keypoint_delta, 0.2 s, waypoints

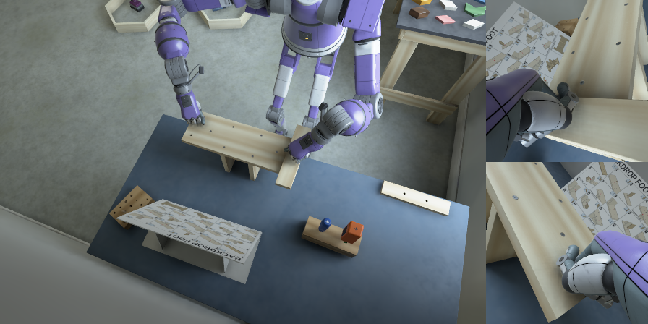R -257 1031 647, -1 100 1, 23 1 -97, 0, tips 38 81 84, 21 43 64, 6 40 63, -10 38 59. L 115 1009 470, 1 100 -1, 94 -1 33, 0, tips 40 -82 86, 21 -43 64, 5 -40 64, -10 -37 59. Base. Camera 1194, -7 91 41, 100 8 0

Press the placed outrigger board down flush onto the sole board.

R499502499502499501502499501t499502499i500499500m500500499r500500500 L512501530501500500501501501t499498499i500502500m500499500r500500500 B500500500
